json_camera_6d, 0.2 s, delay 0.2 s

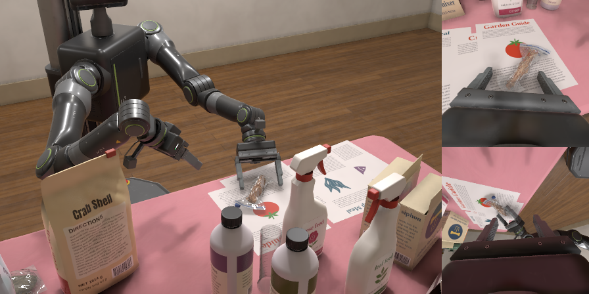R -90 31 1219, 49 46 75, -71 -29 64, 77. L 113 102 1360, 11 91 -39, -99 8 -10, 99. Camera 1562, -1 -85 -52
{"right": {"position": [-0.090, 0.031, 1.219], "rotation": [-0.506, 0.842, -0.186, -0.712, -0.287, 0.640], "gripper": 0.077}, "left": {"position": [0.113, 0.102, 1.360], "rotation": [0.057, -0.403, -0.913, -0.992, 0.082, -0.098], "gripper": 0.099}}

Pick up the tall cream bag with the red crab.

{"right": {"position": [-0.089, 0.024, 1.214], "rotation": [-0.506, 0.842, -0.186, -0.713, -0.287, 0.640], "gripper": 0.077}, "left": {"position": [0.113, 0.095, 1.356], "rotation": [0.057, -0.403, -0.914, -0.992, 0.082, -0.098], "gripper": 0.099}}
